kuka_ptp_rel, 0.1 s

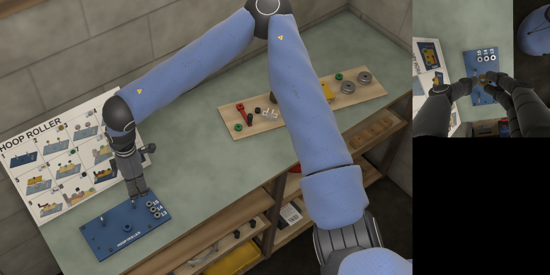R joints -24 118 15 116 -68 18 16, 590 -571 160, -1 1 -100, -39 92 2, 11, tips 0 -17 177, 15 18 178, -15 16 178. Torso joints 562. Base. Camera 376 228 1407, 0 -62 -79, -100 3 -2

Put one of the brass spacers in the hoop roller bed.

PTP_REL {A1 -1.58, A2 0.29, A3 0.16, A4 -1.13, A5 1.01, A6 -0.23, A7 -0.73}
GRIP(0.0)
